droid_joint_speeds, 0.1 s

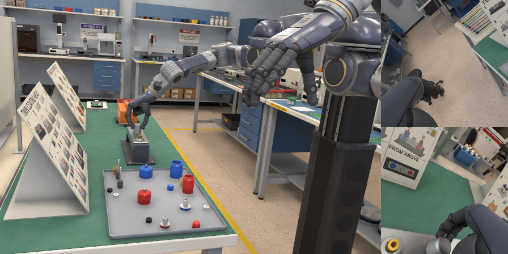R joints 80 86 -105 105 47 -56 66, 478 -390 969, 0 0 -100, 91 -41 0, 22, tips 14 27 124, 25 64 126, 6 64 125, -11 43 56, -22 42 51. L joints 94 89 -45 112 94 -97 18, 361 380 1227, 0 0 -100, -100 0 0, 96, tips 15 12 123, 21 -106 124, 4 -106 125, -13 -107 122, -28 -104 102. Torso joints 639. Base. Camera 663 867 1314, -29 -92 -26, -96 28 8

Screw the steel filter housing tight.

[-0.69, -0.31, 0.31, -0.22, -0.23, -1.70, 1.75, 0.93, 0.000, 0.000, 0.000, 0.000, 0.000, 0.000, 0.000, 0.000, 0.000, 0.000, 0.000, 0.000, 0.000, 0.000, 0.000, -0.01, 0.02, 0.01, -0.02, 0.01, -0.01, 0.00, 0.00, 0.000, 0.000, 0.000, 0.000, 0.000, 0.000, 0.000, 0.000, 0.000, 0.000, 0.000, 0.000, 0.000, 0.000, 0.000, -0.007, 0.000, 0.000, 0.00]
